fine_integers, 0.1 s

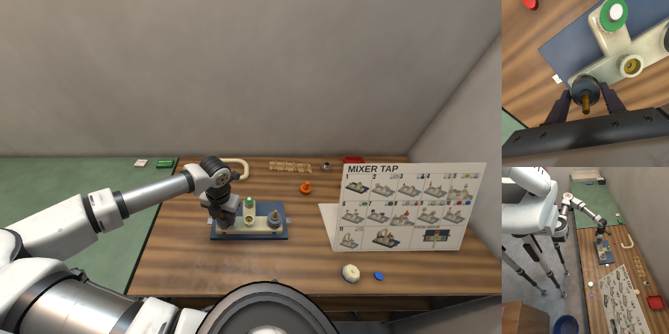R 554 170 882, 0 0 -100, -12 -99 0, 56. Base. Head 11 45. Camera 250 16 1446, 70 14 -70, 20 -98 0
55424,17016,88232,-31341,1854,-28,5561,0,0,0,1971,7786

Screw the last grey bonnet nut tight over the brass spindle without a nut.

55415,17015,88236,-30829,-5917,-19,5561,-2,-1,0,1996,7782
